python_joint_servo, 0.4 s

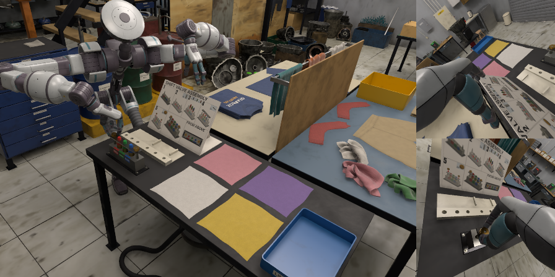R joints 146 71 -108 116 113 -55 -29, 645 -257 132, 0 -1 -100, 38 93 -1, 9, tips 23 37 153, 24 78 155, 9 56 79. L joints 138 57 -67 124 80 -99 64, 637 193 343, 0 0 -100, -100 0 0, 119, tips 22 14 152, 30 -130 154, 6 -130 154. Torso joints 284. Base. Camera 1962 -606 941, -69 48 -53, 54 84 5
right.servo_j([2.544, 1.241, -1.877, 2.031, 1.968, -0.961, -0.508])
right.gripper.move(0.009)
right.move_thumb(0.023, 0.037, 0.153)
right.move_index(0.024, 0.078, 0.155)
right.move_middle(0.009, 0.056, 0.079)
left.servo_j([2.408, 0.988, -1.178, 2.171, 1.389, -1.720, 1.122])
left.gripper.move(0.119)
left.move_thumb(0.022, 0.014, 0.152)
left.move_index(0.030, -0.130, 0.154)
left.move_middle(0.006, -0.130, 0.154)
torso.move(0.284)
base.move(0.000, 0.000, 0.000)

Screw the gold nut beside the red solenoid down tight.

right.servo_j([2.535, 1.246, -1.866, 2.041, 1.936, -0.954, -0.449])
right.gripper.move(0.000)
right.move_thumb(0.032, 0.061, 0.145)
right.move_index(0.027, 0.056, 0.148)
right.move_middle(0.009, 0.055, 0.079)
left.servo_j([2.408, 0.988, -1.178, 2.170, 1.388, -1.720, 1.122])
